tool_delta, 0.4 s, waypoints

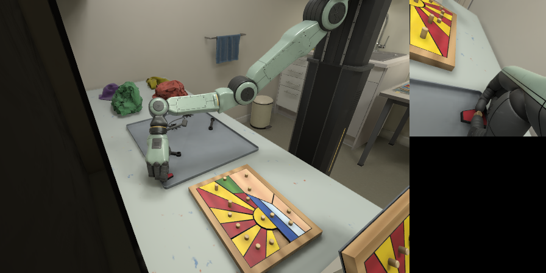R -160 553 604, 0 100 -4, 1 -4 -100, 0, tips 22 41 129, 24 68 132, 8 52 89, -13 49 79. Base. Camera 566, -1 53 85, 100 2 0

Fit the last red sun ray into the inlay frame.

R500500496500500500499t501509495i501492495m500500493r500500495 B500500501
